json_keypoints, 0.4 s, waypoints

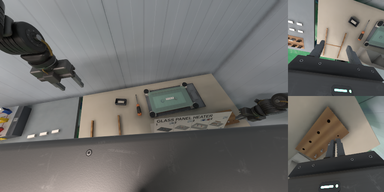R 275 -699 920, 0 0 -100, -37 -93 0, 8. L 389 303 1248, 0 0 -100, 16 -99 0, 70. Base. Camera 116 -5 1601, 49 -3 -87, -6 -100 0
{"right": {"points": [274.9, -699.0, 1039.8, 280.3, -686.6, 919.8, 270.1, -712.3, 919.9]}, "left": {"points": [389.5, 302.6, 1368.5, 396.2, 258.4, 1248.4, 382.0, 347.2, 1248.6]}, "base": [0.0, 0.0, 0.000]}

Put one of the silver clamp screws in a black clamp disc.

{"right": {"points": [338.0, -560.9, 1059.8, 341.8, -551.8, 939.8, 334.4, -570.5, 939.9]}, "left": {"points": [389.6, 302.9, 1368.4, 396.3, 258.6, 1248.4, 382.1, 347.5, 1248.5]}}
